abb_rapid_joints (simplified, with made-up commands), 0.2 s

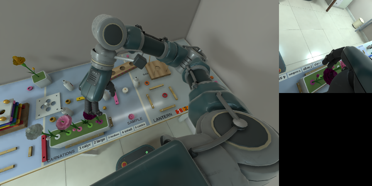R joints 62 35 -51 126 106 -91 -35, 316 2 256, 1 1 -100, -54 84 0, 64, tips 15 7 125, 24 86 126, 7 86 126, -9 40 66, -21 39 60. Torso joints 715. Base. Head -26 60. Camera 113 -32 619, 45 -21 -87, -43 -90 0
MoveAbsJ [61.7,35.0,-50.5,126.5,105.7,-90.7,-35.0], v10, fine, tool0;
g_MoveTo 63.8;
Set_thumb [14.8,7.2,124.8];
Set_index [24.1,86.1,125.8];
Set_middle [6.6,85.9,125.8];
Set_ring [-9.5,39.9,66.5];
Set_little [-20.9,39.4,59.6];
Set_torso [714.5];
Set_base [0.0,0.0,0.0];
Set_head [-25.8,60.2];

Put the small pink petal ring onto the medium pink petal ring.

MoveAbsJ [55.4,43.4,-48.5,129.2,106.1,-90.3,-41.9], v300, fine, tool0;
g_MoveTo 64.1;
Set_thumb [14.9,7.3,124.8];
Set_index [24.0,86.3,125.8];
Set_middle [6.6,86.1,125.8];
Set_ring [-9.5,39.9,65.9];
Set_little [-21.2,39.3,59.1];
Set_base [0.0,0.1,0.0];
